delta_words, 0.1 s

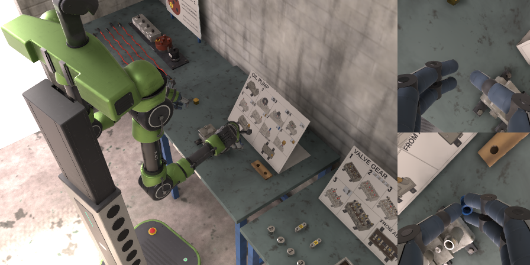R 67 1529 1287, 25 93 26, -6 28 -96, 1, tips 0 -10 144, 12 9 146, -12 7 146. L -195 1529 1545, 37 88 29, 91 -29 -29, 14, tips 0 16 145, 12 -15 147, -12 -15 147. Base. Camera 2517, -6 75 66, 100 8 0

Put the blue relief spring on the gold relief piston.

R left 57 up 1 away 40 tipnear 4 ccw 2 tipleft 6 close 1t500507497i500493498m500496498 L right 0 open 1t500501500i500499500m500499500 B500500500
